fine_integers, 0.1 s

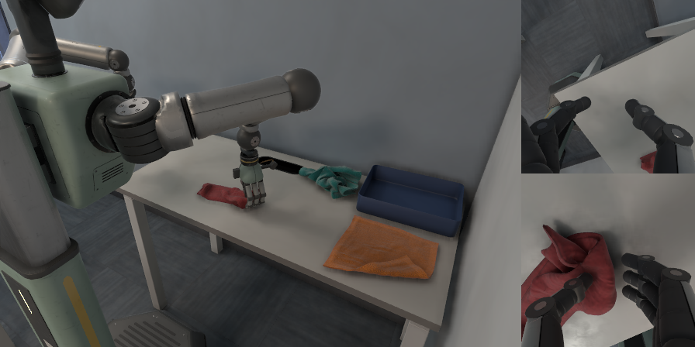R 464 -230 34, 0 0 -100, -55 -84 0, 37, tips 0 -28 145, 23 25 147, 0 26 146, -23 25 146. L 457 303 134, 0 0 -100, 86 -51 0, 42, tips 0 31 145, 23 -103 129, 0 -29 147, -23 -103 129. Base. Camera -343 -773 726, 73 45 -52, 52 -85 -1
46444,-22987,3365,-30111,8934,-9,3675,0,-2837,14506,2303,2480,14658,0,2608,14635,-2303,2462,14640,45684,30283,13430,27252,15625,67,4192,0,3064,14498,2303,-10253,12892,0,-2898,14651,-2303,-10253,12892,0,0,0

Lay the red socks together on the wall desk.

46176,-23351,3445,-30115,8937,-6,3871,0,-3146,14517,2303,2515,14646,0,2489,14626,-2303,2591,14636,45674,30309,13432,27252,15625,74,4209,0,3080,14492,2303,-10228,12913,0,-2908,14645,-2303,-10228,12913,1,-1,3
